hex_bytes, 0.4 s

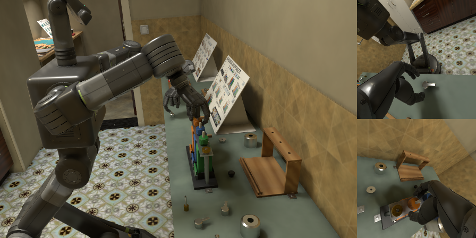R 42 484 991, 0 100 0, 75 0 -66, 46, tips 15 17 124, 24 77 125, 6 77 125, -10 40 66, -22 39 59. L -68 592 1373, 0 100 0, 77 0 64, 46, tips 15 -17 124, 24 -77 126, 6 -77 125, -10 -40 66, -21 -39 60. Base. Camera 1470, -3 43 90, 100 7 0

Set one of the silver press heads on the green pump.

79687256B7FD800839863800800800800800800800800800800800800800800800800800800800800800843800800800800800800800800800800800800800800800800800800
